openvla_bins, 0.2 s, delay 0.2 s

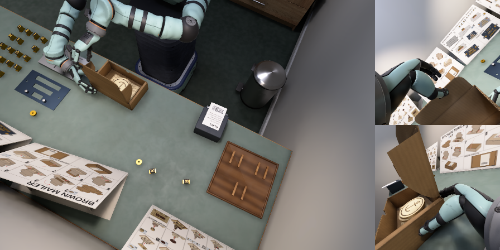R -419 -201 1081, 87 12 48, 6 94 -34, 81, tips 13 -11 103, 18 89 104, 3 90 105. L -376 -229 856, -26 59 76, 48 -60 64, 32, tips 13 -17 104, 18 -62 105, 4 -62 105. Base. Camera 1022, 8 -35 -93

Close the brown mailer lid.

130 127 128 128 128 128 255 128 128 128 128 128 128 128 128 128 128 131 136 127 127 128 73 128 125 128 128 130 128 128 131 128 128 128 128
